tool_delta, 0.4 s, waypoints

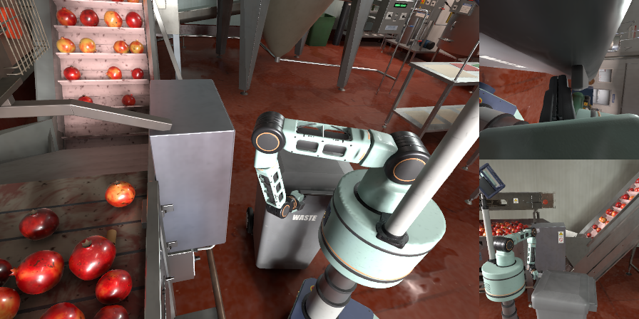R 390 877 868, 71 33 62, 24 -94 23, 0. Camera 1710, 5 61 79, 100 -8 0

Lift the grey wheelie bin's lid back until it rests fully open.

R509607473505498509500
